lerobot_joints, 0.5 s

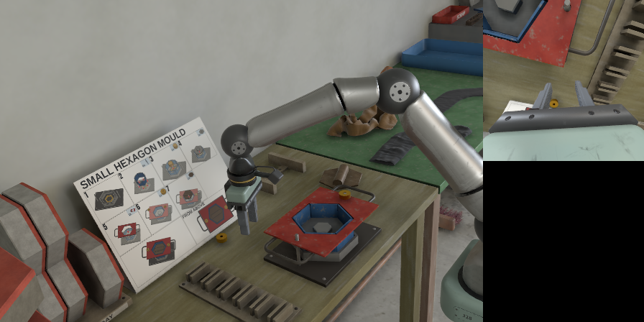R joints 83 34 36 80 -20 73 25, 333 -494 902, 0 1 -100, 94 33 0, 46. Torso joints 354. Base. Camera 1127 289 1660, -63 -62 -46, -65 75 -11
{"j1.pos": 82.5, "j2.pos": 34.3, "j3.pos": 35.8, "j4.pos": 79.8, "j5.pos": -19.9, "j6.pos": 72.6, "j7.pos": 25.2, "grip.pos": 42, "t1.pos": 354.1, "forward.pos": 0.0, "left.pos": 0.0, "turn_left.pos": 0.0}

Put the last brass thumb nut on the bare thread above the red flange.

{"j1.pos": 79.1, "j2.pos": 50.8, "j3.pos": 32.5, "j4.pos": 56.7, "j5.pos": -25.1, "j6.pos": 78.8, "j7.pos": 13.5, "grip.pos": 42, "t1.pos": 353.7, "forward.pos": -0.1, "left.pos": 0.0, "turn_left.pos": 0.0}
